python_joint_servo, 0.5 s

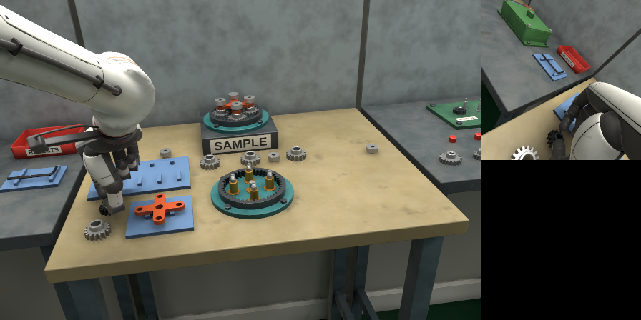R joints 17 3 118 35 46 -91, 582 -36 866, 3 2 -100, 86 50 3, 6, tips 25 46 155, 25 87 157, 9 62 105, -14 57 93, -30 56 84. Torso joints 363. Base. Camera -70 -291 1289, 88 1 -47, -2 -100 -6
arm.servo_j([0.300, 0.055, 2.066, 0.603, 0.806, -1.593])
arm.gripper.move(0.006)
arm.move_thumb(0.025, 0.046, 0.155)
arm.move_index(0.025, 0.087, 0.157)
arm.move_middle(0.009, 0.062, 0.105)
arm.move_ring(-0.014, 0.057, 0.093)
arm.move_little(-0.030, 0.056, 0.084)
torso.move(0.363)
base.move(0.000, 0.000, 0.000)

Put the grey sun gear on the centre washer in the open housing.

arm.gripper.move(0.000)
arm.move_thumb(0.025, 0.051, 0.154)
arm.move_index(0.026, 0.079, 0.157)
arm.move_middle(0.009, 0.062, 0.104)
